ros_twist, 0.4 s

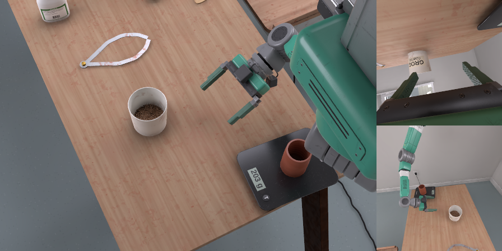R 401 -20 104, -12 88 -46, -99 -13 0, 110. Camera -204 362 1352, 41 -20 -89, -44 -90 0

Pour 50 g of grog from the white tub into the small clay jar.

twist: {linear: {x: 0.131, y: 0.156, z: -0.025}, angular: {x: 0.07, y: 0.01, z: -0.58}}
gripper: {position: 0.110}
